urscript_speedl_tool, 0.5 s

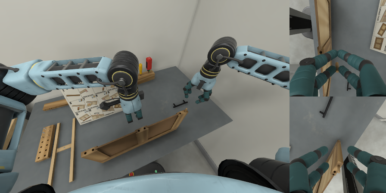R 239 367 296, 0 100 -1, 78 0 -63, 36, tips 19 -26 131, 19 26 131, -19 26 131, -19 -26 131. L -52 360 192, -2 100 0, -39 0 92, 0, tips 19 6 130, 19 -7 130, -19 -11 131, -19 9 131. Base. Camera 666, 0 78 63, 100 0 0

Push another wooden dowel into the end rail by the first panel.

speedl(in_tool([0.001, 0.001, 0.000, 0.00, 0.00, 0.00]), a=5) # right
rq_move(174) # right
set_thumb([0.000, 0.000, 0.000]) # right
set_index([0.000, 0.000, 0.000]) # right
set_middle([0.000, 0.000, 0.000]) # right
set_ring([0.000, 0.000, 0.000]) # right
speedl(in_tool([-0.128, -0.049, -0.054, 0.00, -0.01, -0.02]), a=5) # left
rq_move(255) # left
set_thumb([0.000, 0.000, 0.000]) # left
set_index([0.000, 0.000, 0.000]) # left
set_middle([0.000, 0.000, 0.000]) # left
set_ring([0.000, 0.000, 0.000]) # left
set_base([0.000, 0.000, 0.000])
